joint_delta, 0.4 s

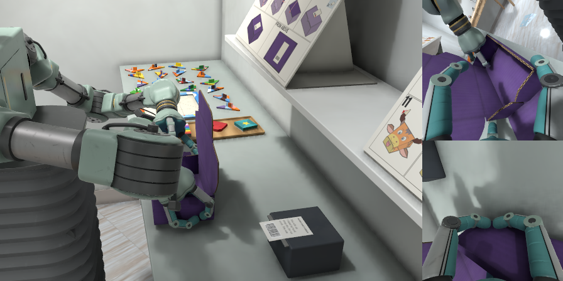R joints 90 31 -112 128 -164 97 109, 479 -118 776, 51 -2 -86, -73 52 -45, 10, tips 0 -12 133, 10 3 131, -13 9 132. L joints 29 40 -30 112 -98 75 168, 430 66 843, 2 -94 -35, -87 15 -47, 137, tips 0 80 147, 49 -28 151, -80 -46 140. Torso joints 256. Base. Camera 381 -949 1386, 13 89 -44, 99 -14 1

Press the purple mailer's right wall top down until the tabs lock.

R655388267525490356785497t501501499i498502499m501499499 L501497499498503501497482t501490503i498501501m514513507 B500500500
